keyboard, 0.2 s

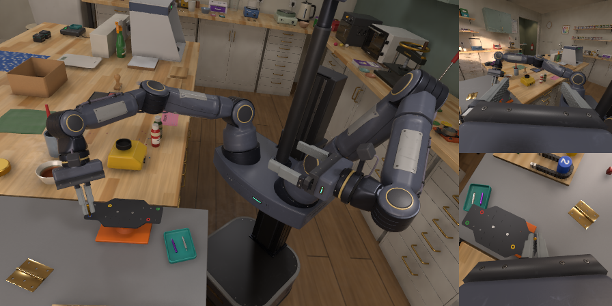R -286 613 525, 28 87 -42, -84 1 -54, 5. L 185 361 512, -74 7 67, 67 3 74, 110. Camera 702, 8 59 81, 99 -14 0

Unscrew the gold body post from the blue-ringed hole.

R> q8 z10
